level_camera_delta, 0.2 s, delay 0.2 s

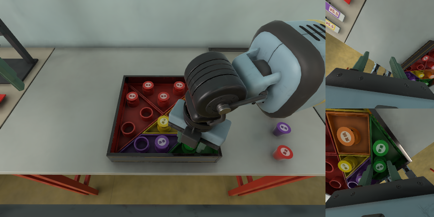R 70 370 155, -1 100 0, 87 1 -50, 41. L -341 240 218, 1 100 0, 91 -1 41, 60. Base. Head 0 55. Camera 417, 0 82 58, 100 0 0

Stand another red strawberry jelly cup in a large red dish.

R500492500500500500508 E499500
